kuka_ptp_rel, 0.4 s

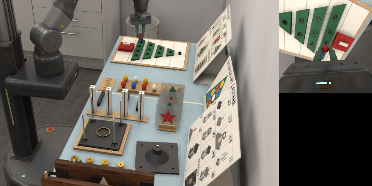R joints -51 44 79 0 56 116, 453 375 91, 0 0 -100, -91 -42 0, 23. Torso joints 433. Base. Camera 760 -1529 1041, -13 81 -57, 98 17 2

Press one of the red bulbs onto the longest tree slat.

PTP_REL {A1 -0.06, A2 0.70, A3 0.13, A4 0.00, A5 -0.83, A6 0.06}
GRIP(0.0)
